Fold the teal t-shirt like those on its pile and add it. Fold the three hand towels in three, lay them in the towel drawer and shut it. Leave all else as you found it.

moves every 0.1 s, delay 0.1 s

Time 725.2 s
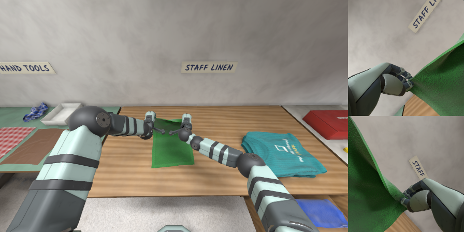C542 R520639393515578560508438578000t512539602i515551606m502548605r489543602e569606298 L467636393497579562503562421000t516463603i522453605m504454605r489459602e447558303 E500542

R499522521 L499521521
R499520519 L499520519
R500512510 L499512511
R500503502500500500500
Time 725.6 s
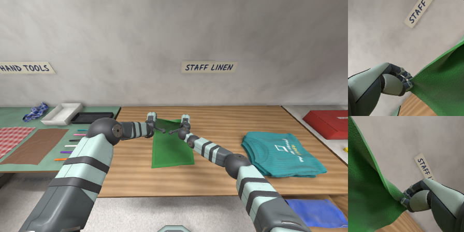C542 R519647400515578560508438578000t512539602i515551606m502548605r489543602e560608298 L467644400497579562503562421000t516463603i522453605m504454605r489459602e450568305 E500542

R501498498 L500498498
hold
hold
hold
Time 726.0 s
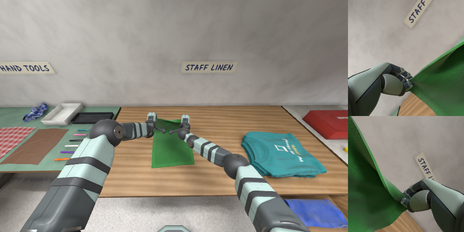C542 R519647401515578560508438578000t512539602i515551606m502548605r489543602e559608299 L467644401497579562503562422000t516463603i522453605m504454605r489459602e450570306 E500542

hold
R499499499 L499499499
L500499499
R500498499
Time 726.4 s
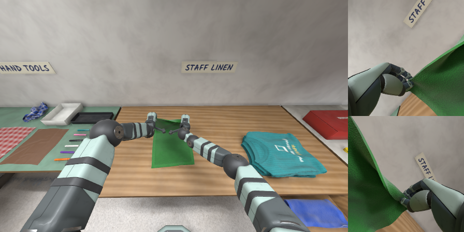C542 R519647401515578560508438578000t512539602i515551606m502548605r489543602e559608298 L466644401497579562503562421000t516463603i522453605m504454605r489459602e450570305 E500542

hold
hold
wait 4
R502504495498499501500 L500505493499500500500
R503510492496498502500 L501511488
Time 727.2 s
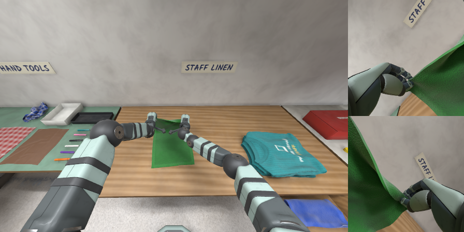C542 R519647401515578560508438578000t512539602i515551606m502548605r489543602e558608299 L467644401497579562503562421000t516463603i522453605m504454605r489459602e450570305 E500542

R503512491495498502500e504508495 L502513485499499500500
R503512492496498501500 L502513485498499500500
R502513491496497501500 L502514485498499500500
R503512491495497502500 L501514485
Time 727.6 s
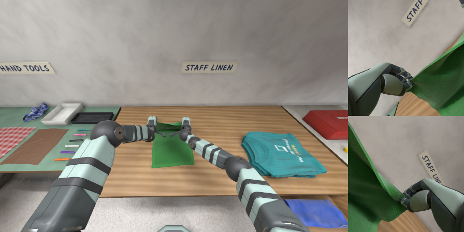C542 R520653398511582556507444582000t513539602i515551606m502548605r489543602e561611297 L467650396497580560504560420000t516463603i522453605m504454605r489459602e450571305 E500542

R503512490495498502500 L502514485499499500500
R502512489495497502500 L502514485
R503513489494497502500 L502516484
R503513489494497502500 L502516484
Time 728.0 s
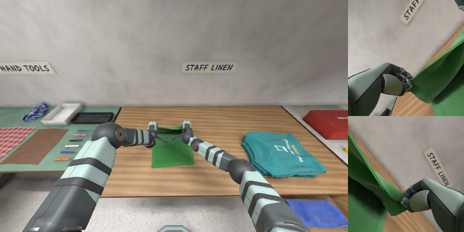C542 R521659394507586550505450586000t513539602i515551606m502548605r489543602e566613295 L468656390496581559505559419000t516463603i522453605m504454605r489459602e450573306 E500542

R502513488494497502500 L502516485
R502513488494497502500 L502516485500499500500
R502513488494497502500 L502515485
R502512489494497501500e503507495 L502515485
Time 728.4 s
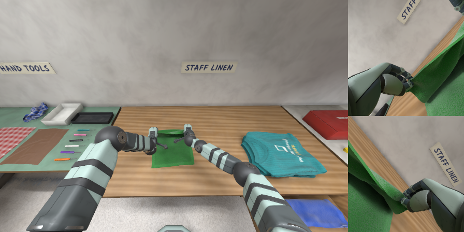C542 R522665389502591542502458591000t513539602i515551606m502548605r489543602e569614293 L469663384496581559505559419000t516463603i522453605m504454605r489459602e450578306 E500542

R502511491494497501500 L502513487
R501509493494498500500 L501511489501500500500
R501507494495499500500 L500508491
R500508493494499500500 L500508491501500500500
